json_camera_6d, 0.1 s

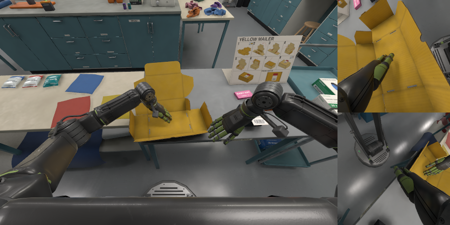R 287 81 546, 46 38 80, -86 41 30, 30, tips 55 104 74, 27 143 97, 5 153 101, -18 145 97, -40 123 85. L -81 50 696, -39 66 64, -83 5 -56, 29, tips 56 -104 74, 27 -143 97, 4 -153 102, -18 -145 97, -40 -123 85. Base. Head 0 54. Camera 1429, 0 -59 -81
{"right": {"position": [0.287, 0.081, 0.546], "rotation": [0.216, 0.827, -0.520, -0.859, 0.413, 0.301], "gripper": 0.030, "thumb": [0.055, 0.104, 0.074], "index": [0.027, 0.143, 0.097], "middle": [0.005, 0.153, 0.101], "ring": [-0.018, 0.145, 0.097], "little": [-0.040, 0.123, 0.085]}, "left": {"position": [-0.081, 0.050, 0.696], "rotation": [0.401, 0.750, -0.526, -0.828, 0.051, -0.559], "gripper": 0.029, "thumb": [0.056, -0.104, 0.074], "index": [0.027, -0.143, 0.097], "middle": [0.004, -0.153, 0.102], "ring": [-0.018, -0.145, 0.097], "little": [-0.040, -0.123, 0.085]}, "base": [0.000, 0.000, 0.000], "head": [-0.001, 0.944]}

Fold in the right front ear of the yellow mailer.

{"right": {"position": [0.286, 0.082, 0.549], "rotation": [0.216, 0.825, -0.522, -0.856, 0.418, 0.306], "gripper": 0.030, "thumb": [0.055, 0.104, 0.074], "index": [0.027, 0.143, 0.096], "middle": [0.005, 0.154, 0.101], "ring": [-0.017, 0.145, 0.097], "little": [-0.039, 0.123, 0.085]}, "left": {"position": [-0.086, 0.060, 0.701], "rotation": [0.404, 0.740, -0.538, -0.797, -0.004, -0.604], "gripper": 0.015, "thumb": [0.056, -0.104, 0.074], "index": [0.027, -0.143, 0.097], "middle": [0.004, -0.140, 0.115], "ring": [-0.018, -0.145, 0.097], "little": [-0.041, -0.123, 0.085]}, "base": [0.000, 0.000, 0.000], "head": [-0.002, 0.944]}
